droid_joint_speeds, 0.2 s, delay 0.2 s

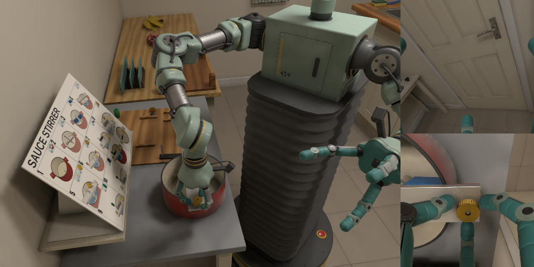R joints 96 11 -113 78 -103 83 -158, 549 -34 127, 0 0 -100, 95 32 0, 34, tips 0 -25 146, 21 13 146, -22 13 147. L joints 19 49 7 139 64 -68 137, 518 288 394, 94 -34 -7, -33 -94 7, 142, tips 0 82 147, 71 -41 147, -71 -41 147. Torso joints 401. Base. Camera 926 350 788, -57 -54 -62, -67 74 -3

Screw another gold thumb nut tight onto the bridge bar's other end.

[0.00, 0.00, 0.00, 0.00, 0.00, 0.00, 0.00, 0.81, 0.000, 0.015, 0.000, -0.015, -0.007, 0.000, 0.018, -0.009, 0.000, 0.00, 0.00, 0.00, 0.00, 0.00, 0.00, 0.00, 0.00, 0.000, 0.000, 0.000, 0.000, 0.000, 0.000, 0.000, 0.000, 0.000, 0.000, 0.000, 0.000, 0.00]
